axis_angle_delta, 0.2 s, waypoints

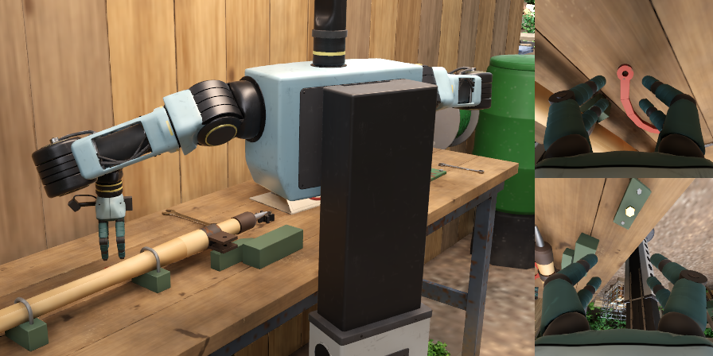R 337 -249 179, -26 26 -93, -66 -75 -3, 68, tips 19 -42 131, 19 42 131, -19 42 131, -19 -42 131. L 427 327 65, 0 0 -100, 95 -31 0, 46, tips 19 31 131, 19 -31 131, -19 -31 131, -19 31 131. Base. Camera -994 736 681, 83 -48 -30, -50 -87 0

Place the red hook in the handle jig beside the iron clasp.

right position: -0.6 -0.9 0.2; rotation: -0.88 -0.08 0.47 2.8; gripper: 6.8; thumb: 0.0 0.0 0.0; index: 0.0 0.0 0.0; middle: 0.0 0.0 0.0; ring: 0.0 0.1 0.0
left position: 0.0 0.0 0.0; gripper: 4.6; thumb: 0.0 -0.1 -0.1; index: 0.0 0.0 0.0; middle: 0.0 0.0 0.1; ring: 0.0 0.0 0.1
base: 0.0 0.0 0.0
